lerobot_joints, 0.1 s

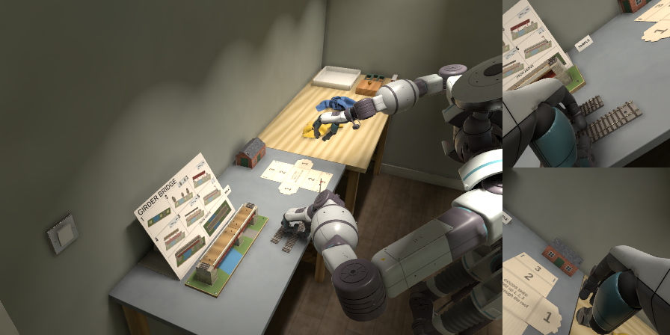R joints 101 95 -90 130 29 -51 66, 609 -499 1023, 30 -16 -94, 94 -12 32, 14, tips 21 41 153, 30 75 154, 5 75 154. L joints 95 42 -96 120 29 -69 78, 644 34 856, 5 -1 -100, -97 23 -5, 4, tips 24 -40 133, 27 -74 135, 9 -54 84. Torso joints 475. Camera 504 1187 1939, 22 -81 -55, -97 -25 -2
{"right_j1.pos": 101.2, "right_j2.pos": 95.1, "right_j3.pos": -90.1, "right_j4.pos": 129.7, "right_j5.pos": 28.5, "right_j6.pos": -50.6, "right_j7.pos": 66.0, "right_grip.pos": 12, "right_thumb_x.pos": 21.1, "right_thumb_y.pos": 40.6, "right_thumb_z.pos": 153.2, "right_index_x.pos": 30.1, "right_index_y.pos": 74.9, "right_index_z.pos": 154.4, "right_middle_x.pos": 5.3, "right_middle_y.pos": 75.1, "right_middle_z.pos": 154.0, "left_j1.pos": 94.9, "left_j2.pos": 42.0, "left_j3.pos": -96.3, "left_j4.pos": 120.0, "left_j5.pos": 28.8, "left_j6.pos": -68.8, "left_j7.pos": 77.7, "left_grip.pos": 3, "left_thumb_x.pos": 24.3, "left_thumb_y.pos": -40.3, "left_thumb_z.pos": 132.8, "left_index_x.pos": 26.7, "left_index_y.pos": -74.4, "left_index_z.pos": 134.9, "left_middle_x.pos": 8.8, "left_middle_y.pos": -54.3, "left_middle_z.pos": 84.3, "t1.pos": 474.6}

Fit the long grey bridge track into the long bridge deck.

{"right_j1.pos": 101.1, "right_j2.pos": 95.1, "right_j3.pos": -90.1, "right_j4.pos": 129.7, "right_j5.pos": 28.5, "right_j6.pos": -50.6, "right_j7.pos": 66.0, "right_grip.pos": 12, "right_thumb_x.pos": 21.0, "right_thumb_y.pos": 40.7, "right_thumb_z.pos": 153.2, "right_index_x.pos": 30.1, "right_index_y.pos": 75.2, "right_index_z.pos": 154.4, "right_middle_x.pos": 5.3, "right_middle_y.pos": 75.1, "right_middle_z.pos": 154.0, "left_j1.pos": 95.3, "left_j2.pos": 42.1, "left_j3.pos": -95.9, "left_j4.pos": 120.4, "left_j5.pos": 29.3, "left_j6.pos": -69.2, "left_j7.pos": 77.5, "left_grip.pos": 0, "left_thumb_x.pos": 25.3, "left_thumb_y.pos": -48.1, "left_thumb_z.pos": 129.5, "left_index_x.pos": 27.8, "left_index_y.pos": -67.4, "left_index_z.pos": 131.7, "left_middle_x.pos": 8.8, "left_middle_y.pos": -54.3, "left_middle_z.pos": 80.3, "t1.pos": 474.7}
